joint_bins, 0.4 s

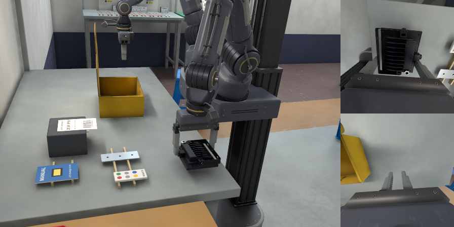R joints -20 20 -32 112 -12 48 2, 403 -282 139, 0 0 -100, -8 -100 0, 24. L joints 7 25 -44 116 6 31 40, 304 442 48, -1 -1 -100, 100 -1 -1, 100. Torso joints 510. Base. Camera 622 1189 523, -28 -87 -41, -96 28 6

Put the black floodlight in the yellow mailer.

128 128 128 128 128 128 128 56 119 121 121 127 122 136 134 210 128 128 128 128
